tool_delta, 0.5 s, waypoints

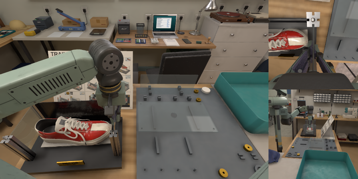R -70 389 284, 0 100 0, 100 0 6, 2. Base. Head -29 41. Camera 535, 0 66 75, 100 0 0

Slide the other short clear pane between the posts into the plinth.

R501500521500500500498 B500500500
